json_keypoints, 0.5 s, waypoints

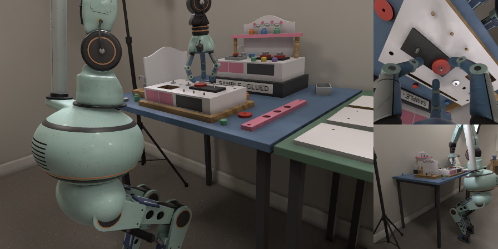R 278 -133 878, 3 1 -100, -18 98 0, 59, tips 0 -37 146, 33 19 147, -32 19 146. Base. Camera -485 -850 1060, 64 69 -32, 72 -70 -7
{"arm": {"points": [274.6, -133.8, 997.6, 285.4, -171.4, 877.6, 271.4, -94.0, 877.8], "thumb": [0.0, -37.0, 146.4], "index": [32.6, 19.0, 146.5], "middle": [-32.1, 18.8, 146.5]}, "base": [0.0, 0.0, 0.000]}

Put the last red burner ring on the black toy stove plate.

{"arm": {"points": [267.2, -254.0, 1008.2, 272.4, -292.3, 888.1, 265.7, -214.3, 888.4], "thumb": [0.0, -36.9, 146.6], "index": [32.3, 18.7, 146.5], "middle": [-32.6, 19.2, 146.5]}}
